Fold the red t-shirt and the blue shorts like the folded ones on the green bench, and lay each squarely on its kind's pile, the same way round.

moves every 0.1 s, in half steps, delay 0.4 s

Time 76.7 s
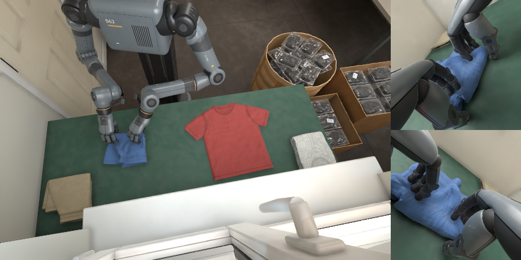C568 R401738339501599488502488401035t517521624i526573625m506572625r485572621e357712446 L430738342492599488556514581036t517479624i526426625m506428625r485428621e526705410

Rt502517492i499483494m500492498r500496500 Lt503471488i499518494m500510498
Rt502514494i499484495r500496500 Lt503473488i499518494m500509498r500502500
R500510498t501511496i499485496m500494499 L502512500t502483493i499514496r500503500
Rt501508498i499487497r500497499 Lt501490497i499511497m500505499
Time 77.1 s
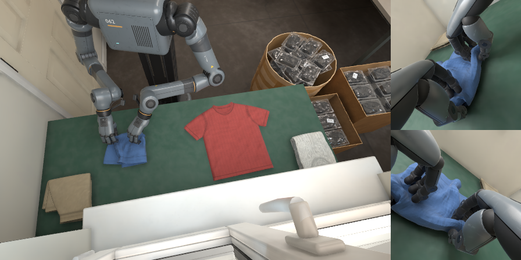C568 R401738338501599487502487401005t518544618i525565623m506565623r486566621e357712445 L429738341492599488556514581022t517470623i525432624m506432623r486435621e525706409

Rt500504500i499490498m500496500r500497500 Lt501494499i499509498r500504499
R498510500t500501501i499493499m500497500r500497500 Lt501498500i499507499m500504500r500505499
Rt500499501i500495499r500497500 L502512500t500500501i500505499m500503500
Rt500498501m500498500 Lt500501501i500504500r500504500
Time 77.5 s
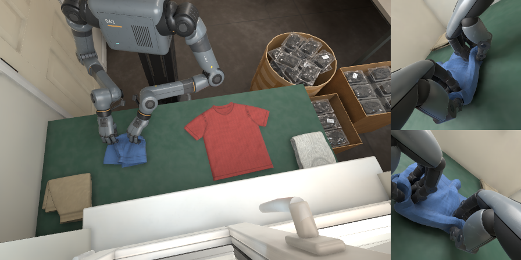C568 R401738337501599487502487401005t518542619i525564624m506563623r486561621e357712445 L429738341492599488556514581005t518459620i525437624m506436623r486437622e525706409

Rt500497501i500497500m500499500 Lt500502501i500503500
Rt500497501i500498500r500499500 Lt500502501i500502500m500501501
Rt500497501 Lt500502501r500502500
Ri500499500 Lt500501500
Lm500501500r500502500
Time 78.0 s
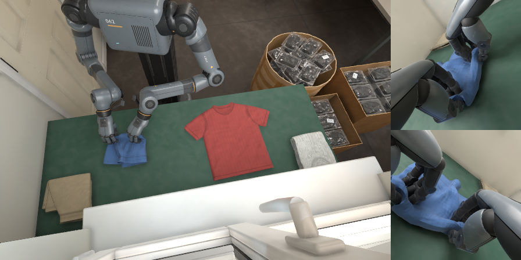C568 R401738337501599487502487401009t517537622i525563624m506562624r486558621e357712445 L429738341492599488556514581008t517463622i525438625m506438624r486442621e525706408

Rt500502500i500498500 Lt500497499i500503499m500502500
Rt502513496i499492498m500496499 Lt501486495i499509497m500505498
Rt503525489i499485494m500492497 Lt503474489i499516494m500508497
Rt504531484i498480492m500490496r500499500 Lt505468484i498520492m500510496
Rm500490496 L504512502m500510496
Rt504526486 L504512502t504473486
Ri498479492r500499500 Lt504473486i498520492m500511496r500502499
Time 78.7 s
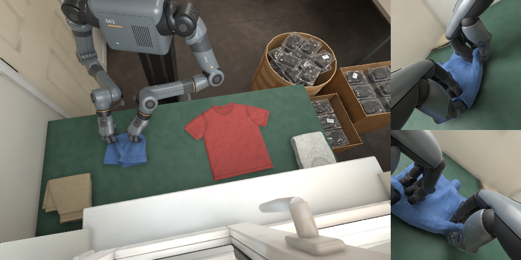C568 R401738337501599487502487401007t517538622i525562624m506561624r486557621e357712445 L429738341492599488556514581007t517462622i525439624m506439624r487443622e525706408

Rt504527486m500490496
Rr500499500 Lt505472485i498521491r500503499
Rm500489496 Lm500511496
Rr500499500
hold
Ri498478492
L504510500m500512495
R498500500502500502500i498478491 L504500500502500498500
R498486498500500502500t505528486i498478491r500499500 L502486498500500500500i498521491
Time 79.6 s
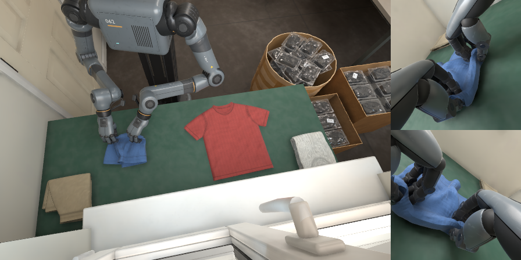C568 R401738337501599487502487401003t517541621i525562625m506560624r487555621e357712445 L429738341492599488556514581003t517459621i525440624m506440624r487443622e525706408

R501468494496498504500t505529485m500489495 L503468494498500502500t505471485r500503499
R501452490492498503500 L503454490496500504500i498521491
R499448486490500501500i498478491m500488495 L501450486494500503500
R500450482490500499500 L502450482494500503500r500502500
R500454476490500499500 L502452476493500505500i498521491
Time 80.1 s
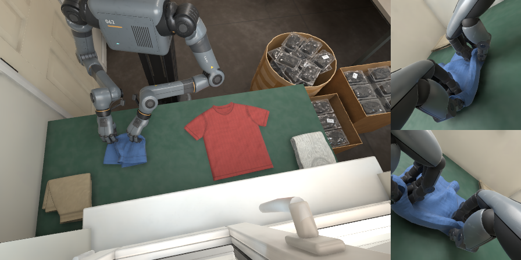C568 R401734337500599485503485401003t517541621i525561625m506560624r487554621e357712444 L429734340491599487556515581002t517459621i525441624m506441624r487444621e526705408

R501454472490500499500r500499500 L503454472491500507500
R501454470490500501500i498477490 L505454470491500505500m500512495
R503456470490500501500 L503456470491500505500
R501460470490500499500 L503458468491500505500
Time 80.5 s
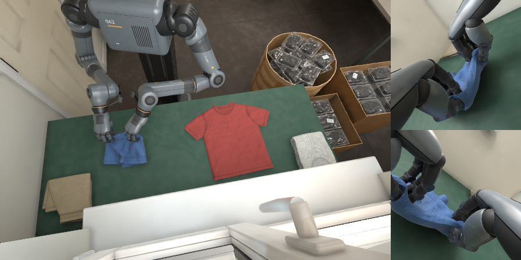C568 R401724332500597478503478403003t517541621i525561625m506560625r487554621e358712440 L429724336488598483556521580002t517459621i525441624m506440624r487445622e526704405

R501460468490500499500 L503460468491500505500t505470485i498521491r500502499
R499460468490500501500 L501460468491500507500e502488480
R497462466488500501500 L499462466489500507500i498522491
R498464464488500499500 L498464464489500507500t505470484m500513494
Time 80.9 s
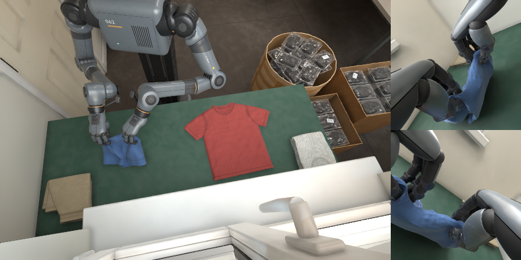C568 R402714325500596471503471404003t517541621i525561625m506560625r487553621e358712433 L430714329484596476555529579002t517459621i525441625m506441625r487445622e526702401

R496466461488500499500e495490469 L496466463491500507500i498523490r500503500
R494466461488500501500 L496466461491500507500t505469484
R494470461488500501500 L496468461491500505500
R497476470490500499500 L497476470491500505500r500502499
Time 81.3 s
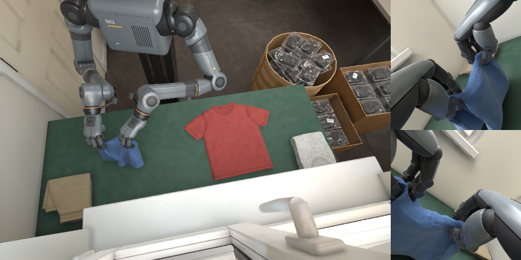C568 R402705317500593463503463407003t517541621i525561625m506560625r487553621e359711426 L430705321479593470553537576002t517459622i525441625m506440625r487446621e526700397

R498484478494500499500 L498484478t505469483m500514494
R499492490496500500500 L499492490498500502500r500502499
hold
L500498500498500500500
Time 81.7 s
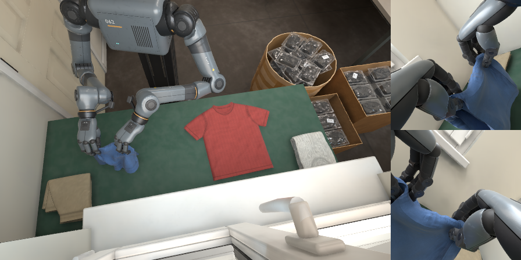C568 R401699309500590456503456410003t517541621i525561625m506560625r487553621e359709420 L429699313475590464551544574002t516459622i525441625m506440625r487447622e524699393

Li498523490
R500498500
hold
hold
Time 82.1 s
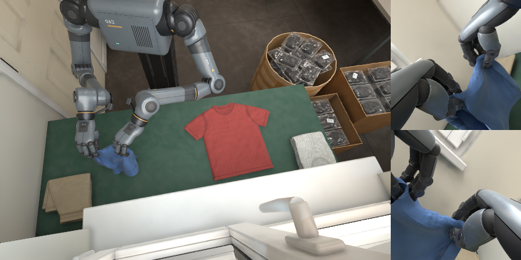C568 R400698308501589454502454411003t517541621i525561625m506560625r487553621e359708420 L428698311474589463551545573002t516459622i525441625m506441625r487447622e524699392

Lt505468483r500503499
hold
hold
Li498524489
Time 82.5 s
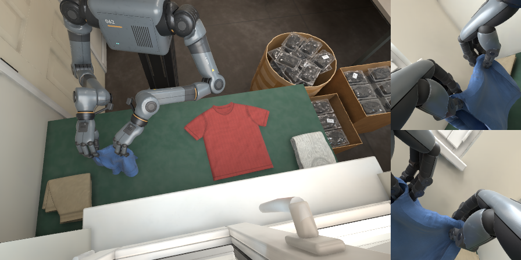C568 R400697308501589454502454411003t517541621i525561625m506560625r487553621e359708419 L428698311474589463551545573002t516459622i525441625m506441625r487447622e524699392

hold
hold
hold
hold
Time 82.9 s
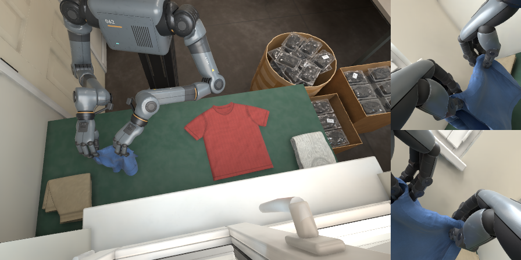C568 R400697308501589454502454411003t517541621i525561625m506560625r487553621e359708419 L428698311474589463551545573001t516459622i525441625m506441625r487448622e524699392

hold
hold
hold
hold
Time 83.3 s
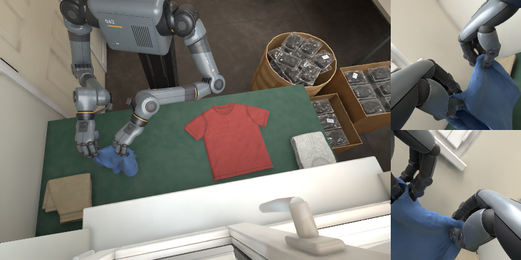C568 R400698308501589454502454411003t517541621i525561625m506560625r487553621e359708419 L428698311474589463551545573001t516459622i525441625m506441625r487448622e524699392

hold
hold
hold
Re499506494 Le502504496
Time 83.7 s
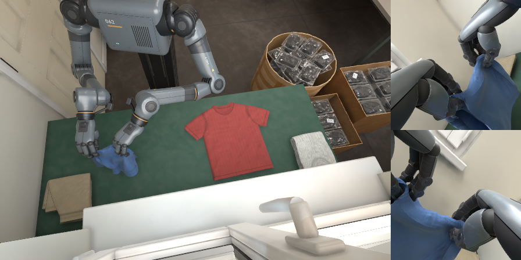C568 R400698308501589454502454411003t517541621i525561625m506560625r487553621e359708419 L428698311474589463551545573001t516459622i525441625m506441625r487448622e524699392

Re499514490 L500498502e501512492
R500498500e499520486 Le499518488
Re500524482 Le500520484
Re500528478 Le500524482
